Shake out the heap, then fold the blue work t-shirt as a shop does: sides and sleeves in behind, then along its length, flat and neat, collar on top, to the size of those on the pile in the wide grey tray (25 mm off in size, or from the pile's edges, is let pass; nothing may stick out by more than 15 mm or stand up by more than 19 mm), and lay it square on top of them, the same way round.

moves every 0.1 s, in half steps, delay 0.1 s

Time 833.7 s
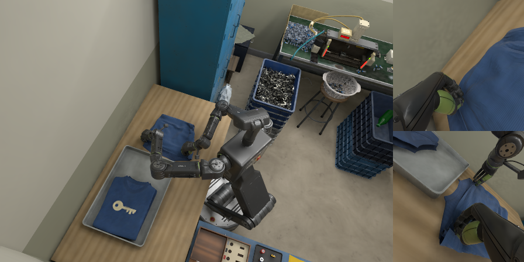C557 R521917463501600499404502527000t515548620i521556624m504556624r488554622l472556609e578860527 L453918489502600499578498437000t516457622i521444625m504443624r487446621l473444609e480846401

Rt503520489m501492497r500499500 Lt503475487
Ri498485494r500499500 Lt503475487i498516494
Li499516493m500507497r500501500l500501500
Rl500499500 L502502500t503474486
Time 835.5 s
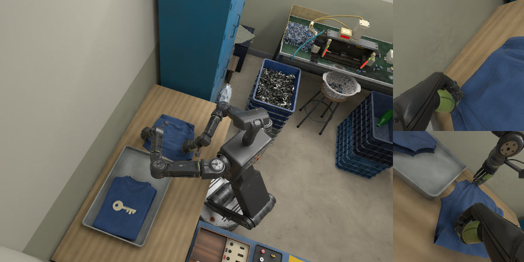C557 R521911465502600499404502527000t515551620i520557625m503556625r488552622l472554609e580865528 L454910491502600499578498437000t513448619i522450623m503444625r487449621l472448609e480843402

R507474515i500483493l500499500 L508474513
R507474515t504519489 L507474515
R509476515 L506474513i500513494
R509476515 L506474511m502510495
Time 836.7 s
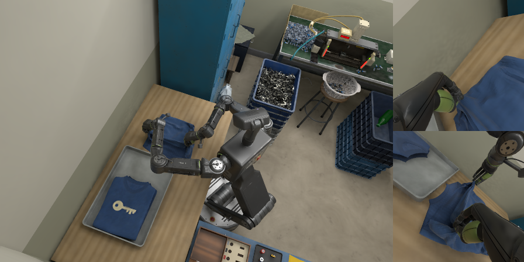C557 R524899473502600499404502527000t515552620i522556625m503555624r488551622l472553609e584856535 L456898498502600498578498437000t511448619i519451623m504443626r487450621l472448609e480838407

hold
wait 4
R501510492 L499508492
R499522482 L497520484
R496526476 L496526480
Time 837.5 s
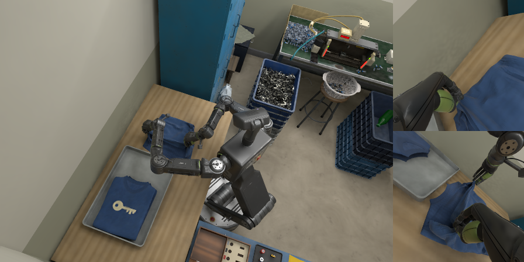C557 R523901471502600499404502527000t515552620i522556625m503555624r488551622l472553609e582858534 L456901496502600498578498437000t511448619i519451623m504443626r487450621l472448609e480839405

R496526476 L494526479
R496526478 L494526479
R496526478 L494526481
R496526478e492528479 L494526481
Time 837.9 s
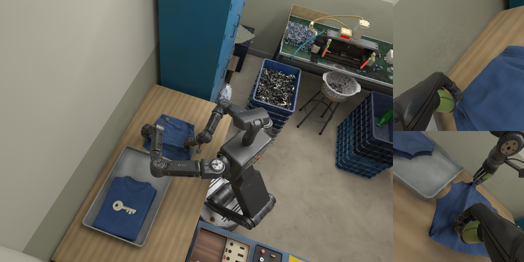C557 R522908466502600499404502527000t515552620i522556625m503555624r488551622l472553609e580862530 L454907492502600498578498437000t511448619i519451623m504443626r487450621l472448609e480842402

R498524478e498542478 L495524483
R499522484e502544479 L498522486
R500520490e503534485 L499520492
R503520493e506528489 L497520494
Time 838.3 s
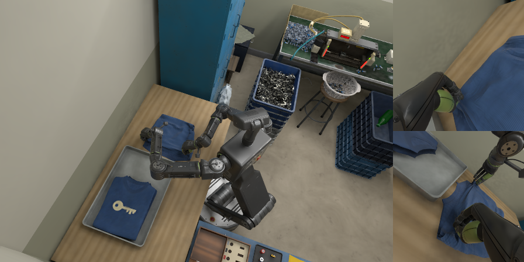C557 R521913463502600499404502527000t515552620i522556625m503555624r488551622l472553609e580870525 L453912489502600499578498437000t511448619i519451623m504443626r487450621l472448609e480844400

R503520493t503518490e506526489 L497518494i500511495r500499500
Rt502507496i498492496m501499498r499505501l499505501e503516491 L499508496t506493496i501503498m501504497r500494501l499494501
R504502497t500485503i499506500m501511501r500511500l499514501 Lt504515503i501489501m500492499r500486501l499487501
Rt500473505i500514501m501515501r500521500l499520500 Lt503529505i501478502m501489499r500482501l500482500
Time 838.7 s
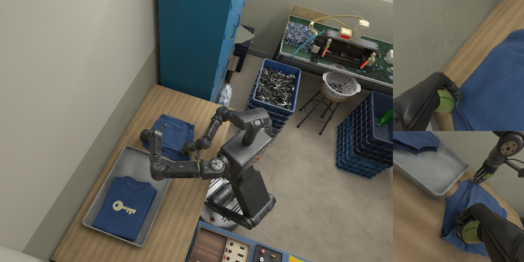C557 R521916462502600499404502527000t515550620i521558625m504556623r487556622l471559610e581874524 L452915488502600499578498437000t511449619i520450623m504441625r487444622l472442610e480845400

Rt500471505i500513501m500515502l501516500 L504496501t503533505i501481502m500487500r500480500l500484500
Rt500479502i500513500m500516500l501510499 Lt503523504i501483502m500489501r500488499l501491500
Rt500486500m500513500r500505500l502505499 Lt501510501r500494499l501493499
Rt500490500m500511500
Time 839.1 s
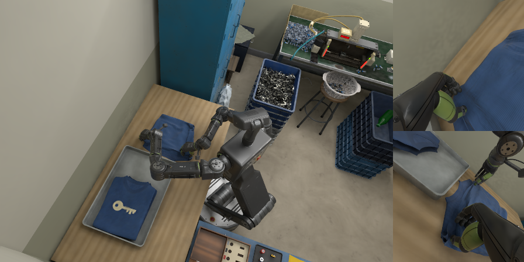C557 R521916462502600499404502527038t515521624i521573625m504576625r488573622l472575609e581874524 L452915488502600499578498437038t515480625i521427625m504427625r487426622l472427610e480845400

Rt500492500
Rm500502500
Rt500506500i500499500r500498500l500498500 Ll500499500
Rt501517498i499495500m500496500
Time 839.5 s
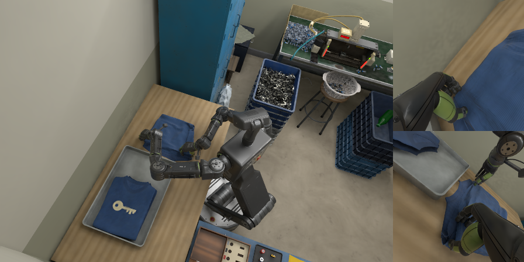C557 R521916462502600499404502527047t515515624i521574625m504581625r488574622l473576609e581874524 L452915488502600499578498437040t515481625i521426626m504426626r487426622l473424609e480845400

Rt502528494i499489498m500493499
Rt502528492i499487497m500492499
Rt501515496i500492498m500494499r500497500l500497500
Rt500500501i500498500m500496500r500495500l500495500
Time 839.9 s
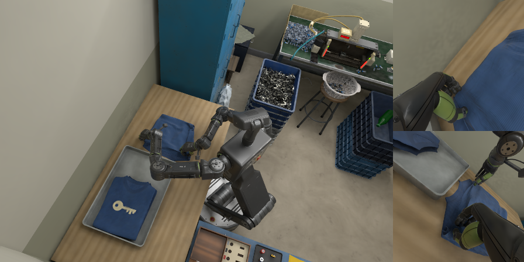C557 R521916462502600499404502527008t517545618i520562623m504573624r488572622l473574609e581874524 L452915488502600499578498437040t515481625i521426626m504426626r487426622l473423609e480845400

Rt499492504i500501501r500494500l500494500
Rt499491504i500502502m500499501
Rt499492503i500502502r500497500l500497500 L502496500
R502496500l500498500
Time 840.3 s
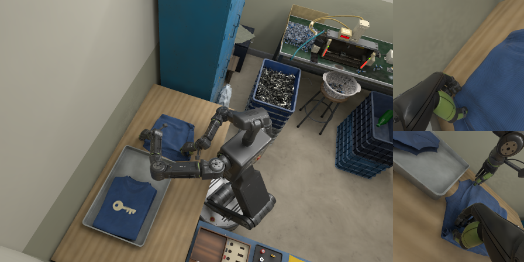C557 R521916462502600499404502527017t516536622i520564625m504572625r488566622l473568609e581874524 L452915488502600499578498437040t515481625i521426626m504426626r487426622l473423609e480845400

Rt499496501m500499500r500498500l500497500
hold
Rt500497501i500501500
L502496500
Rt500498501
hold
R502496502r500499500 L504496501
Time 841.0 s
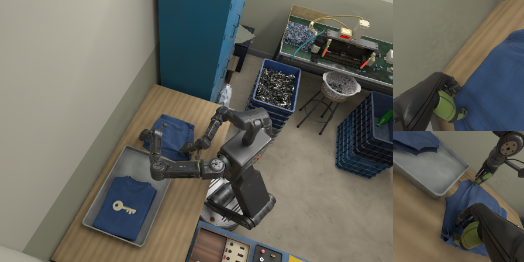C557 R521915462502600499404502527023t515531624i520566625m504571625r488564622l473565609e581873524 L452915488502600499578498437040t515481625i521426626m504426626r487426622l473423609e480845400

R497492509t500499500 L511492504
R493490516 L516490507
L511492506
R501496504
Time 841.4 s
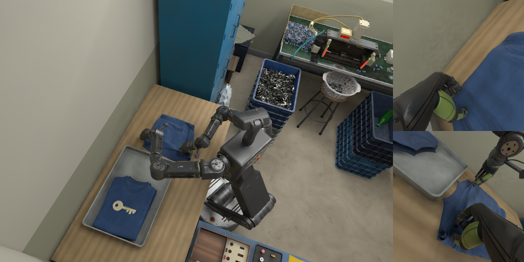C557 R520914464502600499404502527024t515530624i520566625m504571625r488563622l473565609e581873525 L454914489502600499578498437040t515481625i521426626m504426626r487426622l473423609e480845400

hold
hold
R502498500
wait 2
R502500500t500498500i501502500r500502500l500502500 L504498499
R504502501t500495500i501504500m500501500r500506500l500506500 L506500501
R506502501t500492500i500506500r500509500l500509500 L507502503
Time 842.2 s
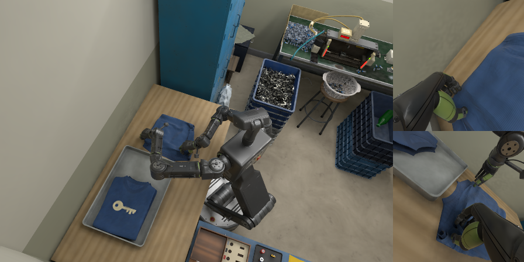C557 R520915464502600499404502527027t515528624i521567625m504571625r488565622l473568609e582873525 L454914489502600499578498438041t515481625i521425626m504426626r487426622l473423609e480845400

R504502501i500505500 L507502503
Rm500501500 L504500501
hold
R504498499
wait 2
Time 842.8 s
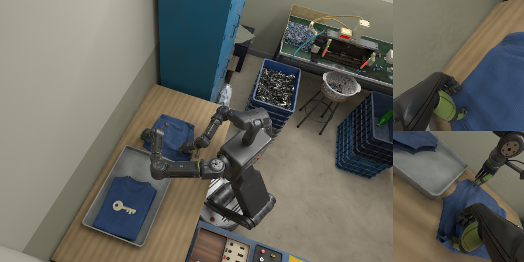C557 R520915464502600499404502527036t515522624i521572625m504572625r488572622l473575609e582873525 L455915490502600499578498437040t515481625i521426626m504426626r487426622l473423609e480845401

hold
R502500500 L502498500
R502502500 L502500500
R502504500 L502504500
R502504500 L504504499
R504506501 L504504499
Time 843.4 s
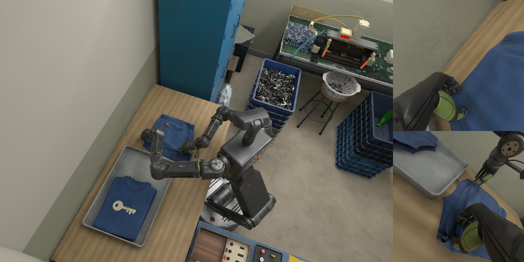C557 R520916464502600499404502527036t515522624i521572625m504572625r488572622l473575609e582874525 L455915490502600499578498437040t515481625i521426626m504426626r487426622l473423609e480846401

R504506501 L502504500
R502506500 L502506502
R502506500 L504506501t501499500
Rt500499501m500500501 L504504499
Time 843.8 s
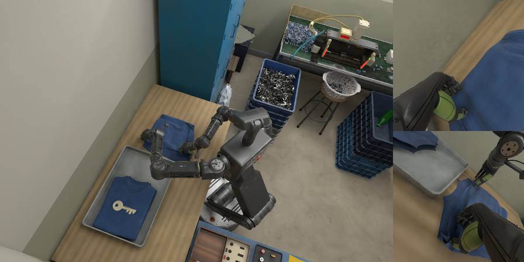C557 R520917464501600499404501527035t515522624i521572625m504572625r488572622l473575609e582874525 L455917490502600499578498437040t515481625i521426626m504426626r487426622l473423609e480847401

L502504500
L502504500
hold
L502502500
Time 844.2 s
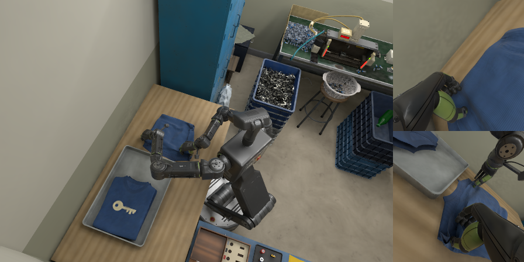C557 R520917464501600499404501527035t515522625i521572625m504572625r488572622l473575609e582874525 L455918490502600499578498437040t515481624i521426626m504426626r487426622l473423609e480847401

Rt500498500i500501501
Rt500503499i500500501r500494500l500494500 L502504500t501497499i500502499m500501499r500506500l500507500
Rt501508499i500498500m500498500 Lt501491499i500505499m500503499
R504504499t501512498i500495499m500497499 Lt501486498i500507499m500504499
Lt502482497i500508499m500504500
Rt501512497i500493498m500496499r500498500l500498500 L502504500t502477494i500511498m500506499r500502500l500501500
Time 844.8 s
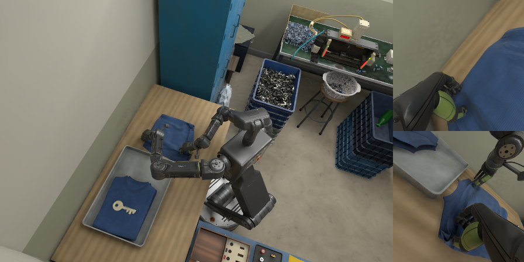C557 R520917464501600499404501527026t516529624i521570625m504570625r488567622l473569609e582874525 L455918490502600499578498437030t515475624i521431625m504429625r487431622l473430609e480847401

R504504499m500496500 Lt502483495m500506499r500503500l500503500
Rt501514496i499492498m500494499l500498500 Lt501488496i499508498m500506499r500505500l500504500
R504504499t501513496i499493499m500494499r500498500l500498500 Lt500497500i500504500r500505500l500505500
Rt500508497 L504502499t500502501i500501500m500502500r500504500l500504500
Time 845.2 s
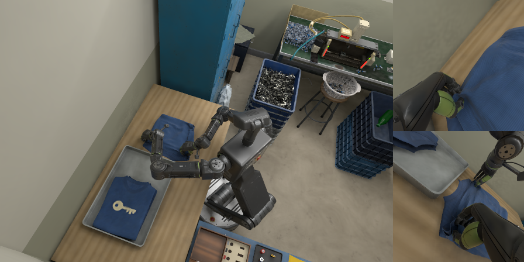C557 R520917464501600499404501527010t516541621i521563624m504567624r488565622l472567609e582874525 L455918490502600499578498437008t516460620i521439623m504435624r487435622l473433609e480847401

R506504499t500501500i500497500m500496500r500497500l500497500 Lt499504502i500500501m500501501r500503500l500503500
Rt499495502i500499500m500497500 L504504499t499505502i500499501r500503500l500503500
Rt499493503i500501500m500498500r500497500l500498500 Lt499506502i500499501
R506506499l500498500 Ll500501500
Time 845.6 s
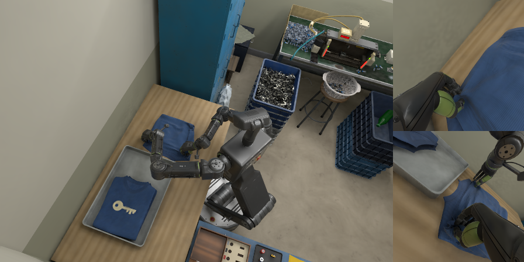C557 R520917464501600499404501527006t516542620i521561624m504565624r488563622l472564609e582874525 L455918490502600499578498437010t516463622i521438624m504436625r487438622l472437609e480847401

Lt499506502i500498501m500499501r500499500l500498500
Rt500502500i500498500m500497500 Lt499505502r500502500l500501500
Rt501509497i500494499m500495499 Lt500500501i500501500m500501500
R506504499t501512495i500493498m500494499 Lt500495499i500504499m500502499
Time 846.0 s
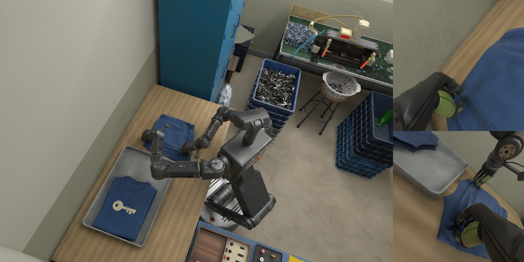C557 R520917464501600500404501527005t516542621i521561624m504564624r488561622l472562609e582874525 L455918490502600499578498437012t516464623i521438625m504437625r487440622l472438609e480847401

Rt501509496r500498499l500499500 Lt500497499r501502499l500501500
Rt501511495i500491497m501494498 Lt500492498i500505498m500503499l500501500
R506506499t501512495 L502504498t501487496i500507498m500504499
Rt502516492i499488496m500492498l500499500 Lt502480492i500511496m500506498r500501500
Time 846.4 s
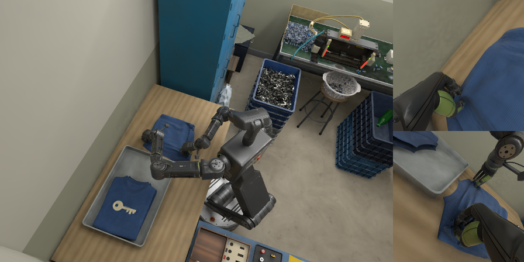C557 R520918464501600500404501527000t516546620i521560624m504562624r488560621l472561609e583875525 L455918490502600499578498437006t516461622i521441624m504439624r488441621l472440609e480847401

Rt502517492i499487496m500492498r500498500 Lt503476489i499513496m500507498r500502500l500501500
Rt502517491m500491498l500499500 Lt503477489i499513495m501507498l500502500
R508506499t503518491i500486495r500498500l500499500 Lr500502500
Rt503519490i500485495m501491497r500498500l500498500 Lt503476488i500514494m501507497r500503500l500502500
R508506499m501490497r500498500 Li500515494l500502500
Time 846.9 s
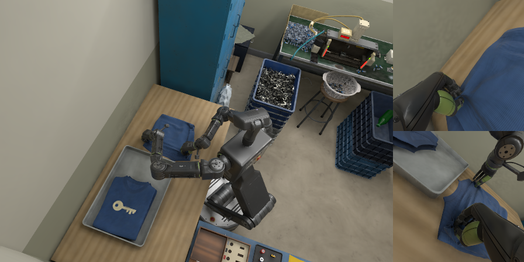C557 R520917464501600500404501527000t516546620i521559624m504562624r488558621l472560609e583875525 L455918490502600499578498437001t516458622i520442624m505441624r488443622l472442609e480847401

Lt503476488m500507497
Rt502518490i498485494l500499500 L502504500
Rt502519490r500499500l500499500 Lt502475488m500508497r500502500
Rm500490496
R508504499r500499500l500499500 Li499516494l500501500
Ri499484494r500499500 Lm500508497
R506506499 Lr500502499
Rt503519490r500499500 Lt502474487i498517493m500508497l500501500
Rm501490497l501499500 Lm500509497
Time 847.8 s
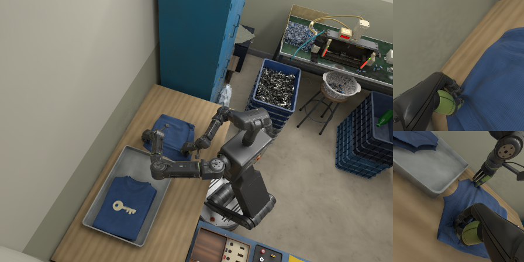C557 R521917464501600500404501527000t516548620i522558625m504560624r488555622l472557609e583875525 L455918490502600499578498437001t517458622i521443625m504442625r488446622l472444609e480847401

Lr500502500
Rt503519490r500499500
R506502499m500489496l500499500 L502500498t503473486i500518493l501501500
R506492499i498484493 L502488500
R506482501 L502474502
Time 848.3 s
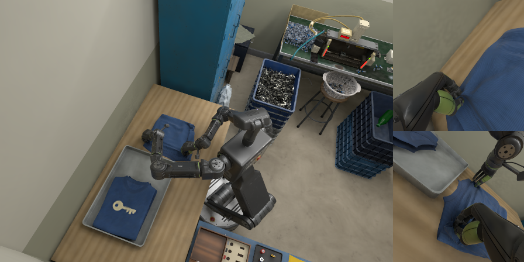C557 R521917464501600499404501527000t516548620i523558625m503560625r487554622l473556609e583874525 L455918490502600499578498437000t516459622i519443625m504443625r487447622l472445609e480847401

R507474503t503520489 L502466502t504472486m501508496r500502500l500501500
R507472505r500499500 L503464504m501508496
R508472511 L506468509
R509472517 L506470513i501519492
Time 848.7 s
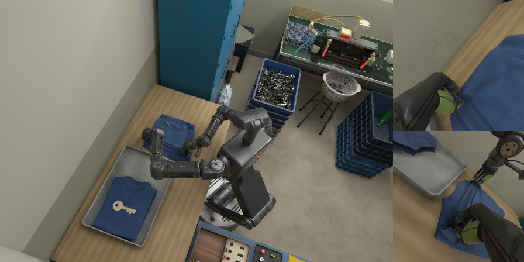C557 R521912465501600499404502526000t516549620i523558625m503559625r487554622l473555609e583872527 L455912491502600499578498437000t516458623i519443625m504444625r487449622l473446609e480845401

R509472519 L507470515
R507472517 L507470515
R509474517 L506472513m500509496
R509478515 L506476511i495518492
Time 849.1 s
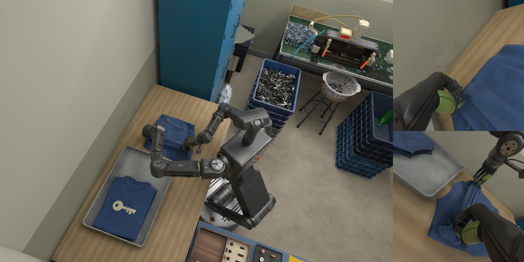C557 R523907469502600499404502526000t516549620i523558625m503559625r488553622l473555609e584870530 L456906494502600498578498437000t519458623i525443625m504444625r487449622l473447609e480843403

R505486507
Lt501471485l500501500
R502498500
Li497519492
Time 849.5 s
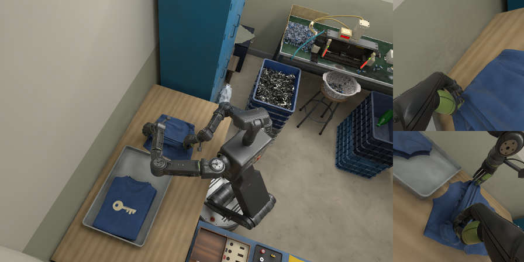C557 R523904470502600499404502526000t516549620i523558625m503559625r488553622l473555609e584869531 L456904495502600499578498437000t517458623i523443626m504444625r487449622l472447609e480842404

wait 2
Lr500501500
L502496500
hold
R504496501 L502494502
R505482507 L505482507
R507466517500502502500 L509466515500504502500
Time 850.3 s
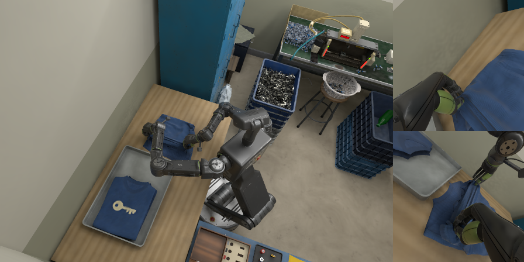C557 R523904471502600499404502526000t516549620i523558625m503559625r488553622l473555609e585868531 L457903495502600498578498437000t517458623i521442626m504445625r487450622l472448609e480842404

R510458521e503474516 L512458520e500480512
R512458522500504500500 L514458520502504502500e501476516
R510458521i497484494 L511458518502504502500e501480516
R510458521502502502500 L512458520500506502500e501488516
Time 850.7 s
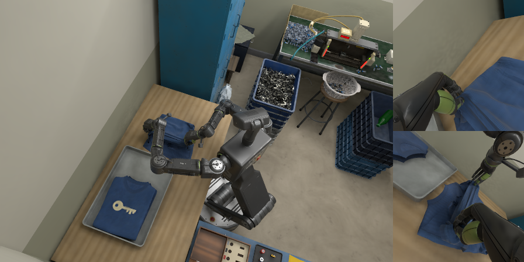C557 R525895475501600499404501529000t516549620i523558625m503559625r488553622l473555609e586863535 L458895499501600500576499435000t517458623i521442626m504445625r487450622l472448609e480837407

R510458521502502502500 L510458521e501490518
R508458521500504502500i498483493m502490496l500499500e505466517 L509458519500504500500e503486516
R510462525e510456523 L512462522502504500500e503486518
R513466528500504500500r500499500e514462522 L515466528502504502500
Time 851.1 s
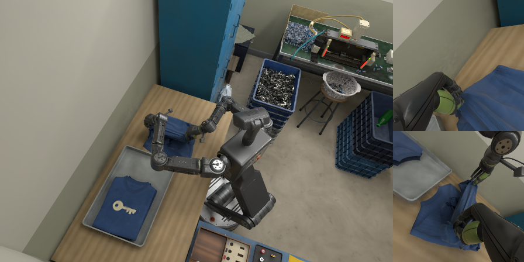C557 R526887480500600500405500530000t515548620i521558625m503559625r488553622l473555609e587856539 L460887504500600500574500432000t517458623i521442626m504445625r487450622l472448609e480835410

R514468530m501489495e518476519 L514466530500504502500
R514470532500504500500e520470521 L514470530498506500500
R514468530e522458522 L514468530500506500500
R514470530500502500500e522462518 L513468528
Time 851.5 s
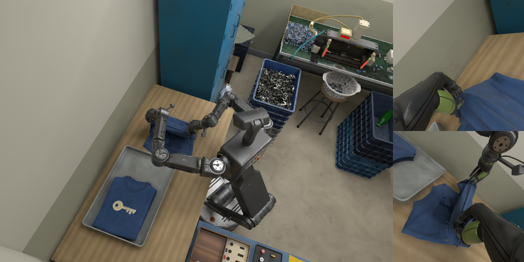C557 R528880487500600500406500533000t515548620i520558625m503559626r487552622l473555609e592848544 L462881510500600499571500430000t517458623i521442626m504445625r487450622l472448609e481832416

R514470530500504500500e521476517 L513468528500504500500
R513470528500504500500e521482515 L513470528500504500500
R507478519e514490510 L509478519
L505492505
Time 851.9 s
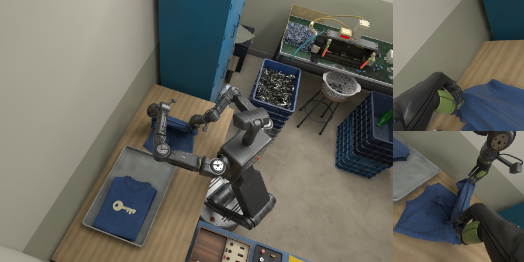C557 R530874493500600500406500535000t515548620i520558625m503559626r487552622l473555609e596844547 L465874516500600500569500428000t517458623i521442626m504445625r487450622l472448609e482829422

L504500499500502500500
hold
R504498499 L502496498
hold
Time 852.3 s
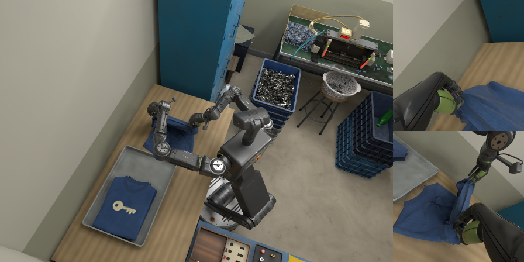C557 R530874493500600500406500535000t515548620i520558625m503559626r487552622l473555609e596844547 L465874517500600500569500427000t517458623i521442626m504445625r487450622l472448609e482829421

hold
hold
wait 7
B502496500
B507487500
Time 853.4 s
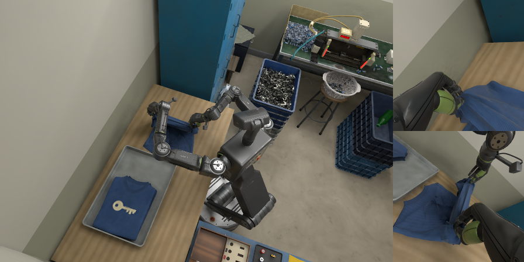C557 R530874493500600500406500535000t515548620i520558625m503559626r487552622l473555609e596844548 L465874517500600500569500427000t517458623i521442626m504445625r487450622l472448609e482829422

B514475500
B520464500
B525455500
B528449500
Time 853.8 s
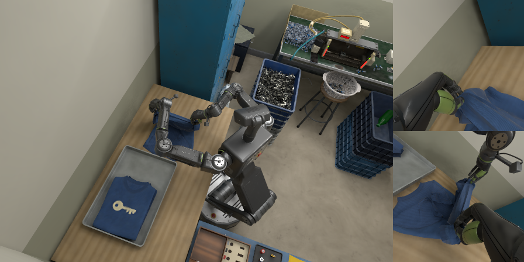C557 R535874506500600500406500535000t515548620i520558625m503559626r487552622l473555609e602845564 L469874529500600500569500427000t517458623i521442626m504445625r487450622l472448609e488829439

B529447500
B528448500
B526452500
B522460500
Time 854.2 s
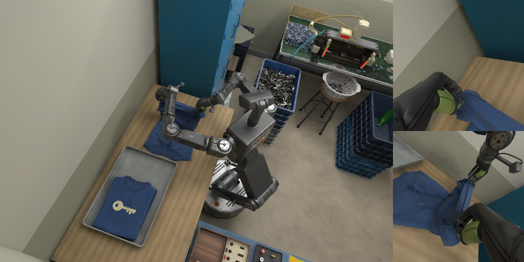C557 R543874532500600500406500535000t515548620i520558625m503559626r487552622l473555609e609844588 L477874555500600500569500427000t517458623i521442626m504445625r487450622l472448609e495829462

B517470500
B511481500
hold
hold
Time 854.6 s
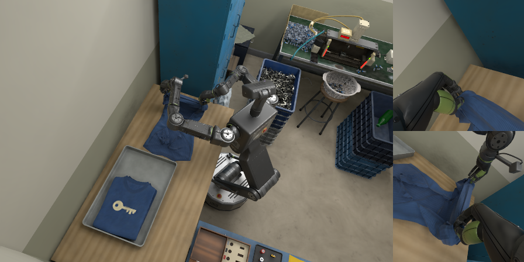C557 R547874545500600500406500535000t515548620i520558625m503559626r487552622l473555609e612844597 L481874568500600499569500427000t517458623i521442626m504445625r487450622l472448609e498829471

hold
hold
hold
hold
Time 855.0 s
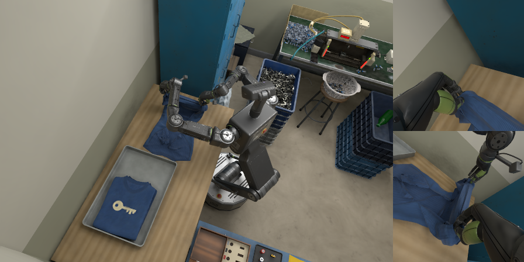C557 R546874543500600500406500535000t515548620i520558625m503559626r487552622l473555609e612844597 L480874566500600500569500427000t517458623i521442626m504445625r487450622l472448609e498829471

hold
hold
hold
hold
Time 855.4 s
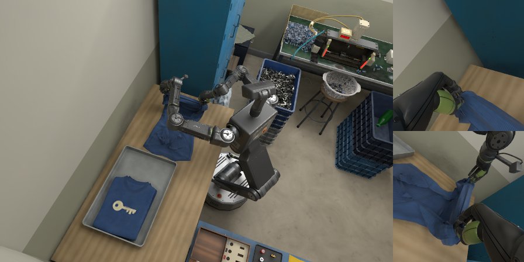C557 R546874544500600500406500535000t515548620i520558625m503559626r487552622l473555609e612844597 L481874567500600500569500427000t517458623i521442626m504445625r487450622l472448609e498829472

hold
hold
hold
hold
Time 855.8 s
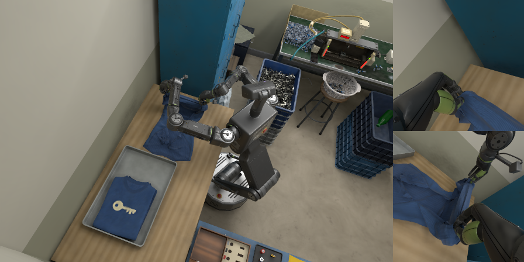C557 R546874543500600500406500535000t515548620i520558625m503559626r487552622l473555609e612844597 L481874567500600500569500427000t517458623i521442626m504445625r487450622l472448609e498829472

hold
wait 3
R509510517 L509508517500502500500
R516520532500502500500 L516520532500504500500
R520524541500504500500 L520526541500504500500
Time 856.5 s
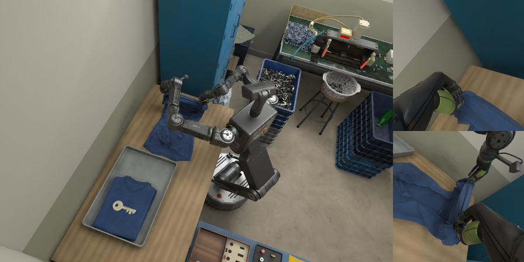C557 R548877547500600500407500536000t515548620i520558625m503559626r487552622l473555609e615846599 L482876570500600500568500426000t517458623i521442626m504445625r487450622l472448609e499831475

R517524540 L517524540500504500500
R517524538500502500500 L517522538500504502500
R517522536500502500500 L517522536500504502500
R517524538500504500500 L517522538500506500500
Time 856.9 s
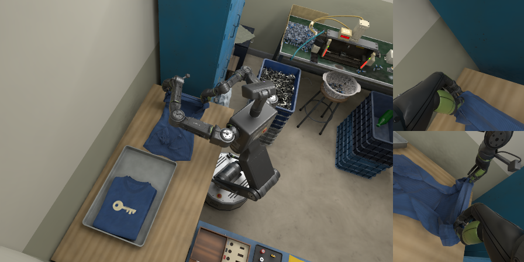C557 R550882555500600500407500537000t515548620i520558625m503559626r487552622l473555609e622849602 L485882578500600500566500424000t517458623i521442626m504445625r487450622l472448609e500833481

R517524536 L515522538
R516526534500502500500 L514524534
R514526532500502500500 L514526530502502502500
R514526530 L513528528
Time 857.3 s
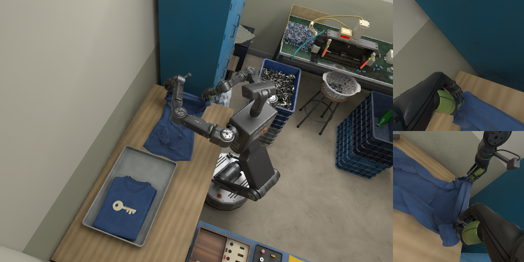C557 R554888563500600500408500539000t515548620i520558625m503559626r487552622l473555609e632854605 L488888587500600500563500423000t517458623i521442626m504445625r487450622l472448609e504837490

R511526528500502500500 L511526528
R511526528500504500500 L511524528e519510535
R513526528 L511526528e520508535
R513526528 L511526528
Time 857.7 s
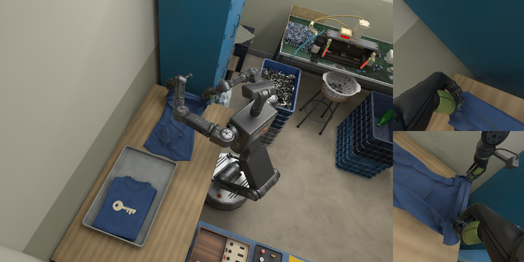C557 R556894570500600500409500541000t515548620i520558625m503559626r487552622l473555609e639857607 L490894593500600500563500422000t517458623i521442626m504445625r487450622l472448609e508839497

R513526526502502500500 L512526524
R507514517 L507512515
L503502504
hold
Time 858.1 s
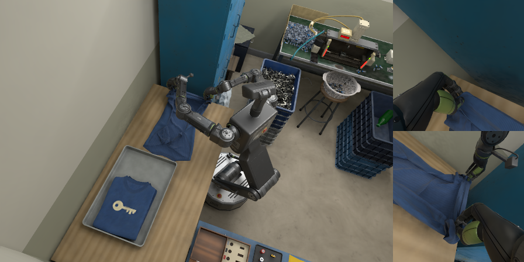C557 R557898574500600500409500542000t515548620i520558625m503559626r487552622l473555609e643859607 L491898597500600500563500422000t517458623i521442626m504445625r487450622l472448609e510842501

hold
hold
hold
R501496496 L500498498
L499498496
